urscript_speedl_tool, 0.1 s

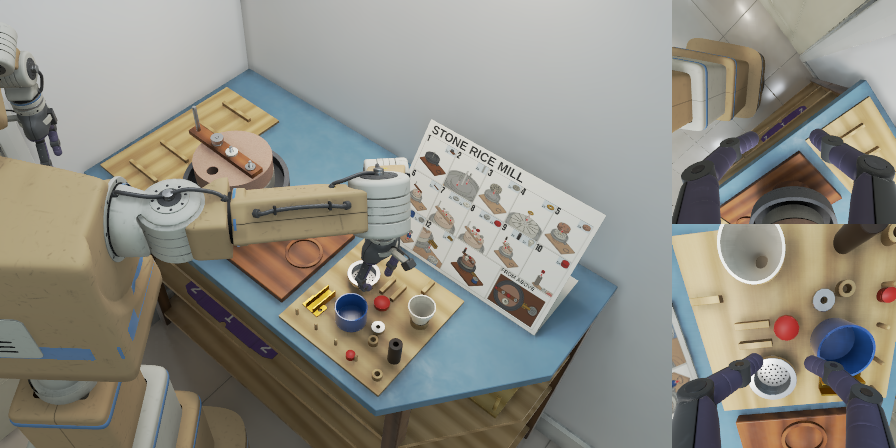R 90 1140 809, 0 100 0, -77 0 -64, 40, tips 0 -29 145, 0 28 146. L -589 977 995, 1 100 1, -18 -1 98, 50, tips 0 34 146, 0 -33 147. Base. Camera 1229, 0 77 64, 100 0 0

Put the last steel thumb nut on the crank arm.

speedl(in_tool([0.000, 0.000, 0.000, 0.00, 0.00, 0.00]), a=5) # right
rq_move(173) # right
set_thumb([0.000, 0.000, 0.000]) # right
set_index([0.000, 0.000, 0.000]) # right
speedl(in_tool([0.001, -0.003, -0.002, 0.00, 0.00, 0.00]), a=5) # left
rq_move(154) # left
set_thumb([0.000, 0.000, 0.000]) # left
set_index([0.000, 0.000, 0.000]) # left
set_base([0.004, 0.004, -0.03])
